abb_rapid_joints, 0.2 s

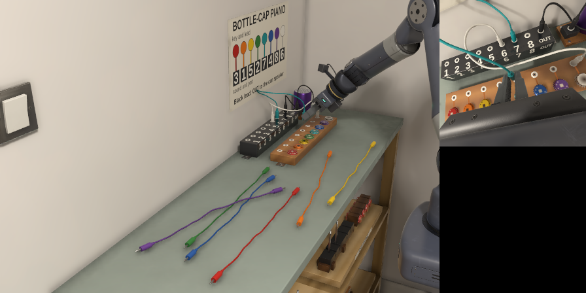R joints 38 33 91 54 30 -78, 556 -274 902, 69 -2 -72, -4 -100 -1, 11. Torso joints 398. Base. Camera 30 1211 1467, 46 -80 -40, -87 -49 -2
MoveAbsJ [38.2,32.8,90.8,54.3,30.3,-77.8], vmax, fine, tool0;
g_MoveTo 10.8;
Set_torso [397.8];
Set_base [0.0,0.0,0.0];

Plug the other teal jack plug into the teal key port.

MoveAbsJ [38.1,34.5,91.8,60.2,28.3,-85.7], vmax, fine, tool0;
g_MoveTo 0.0;
Set_base [0.2,-0.2,0.0];
